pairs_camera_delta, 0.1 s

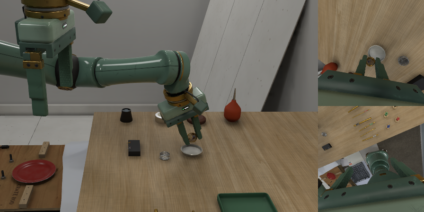R -165 -22 618, -3 92 40, -9 40 -91, 110. L 85 78 1002, 28 79 55, -91 40 -12, 25. Camera 512, 3 -92 -40

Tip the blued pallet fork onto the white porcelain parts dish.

R: position x=+0 y=+0 z=+0 rotation rx=+0.0 ry=-0.1 rz=+0.1 | L: position x=+0 y=+2 z=-2 rotation rx=+7.4 ry=+3.2 rz=+4.9 grip=-3
